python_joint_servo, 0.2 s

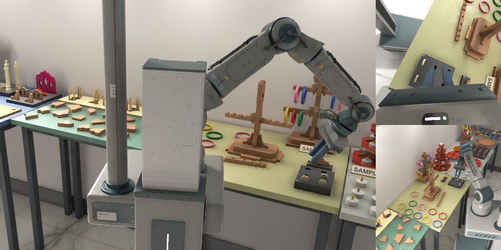R joints 55 52 -25 87 37 77 -16, 288 -442 108, 17 49 -86, 96 12 26, 19. Torso joints 512. Base. Camera -1018 -86 692, 93 6 -36, 8 -100 4
arm.servo_j([0.959, 0.900, -0.431, 1.517, 0.642, 1.343, -0.272])
arm.gripper.move(0.019)
torso.move(0.512)
base.move(0.000, 0.000, 0.000)

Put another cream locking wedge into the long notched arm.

arm.servo_j([1.013, 0.995, -0.438, 1.377, 0.667, 1.470, -0.138])
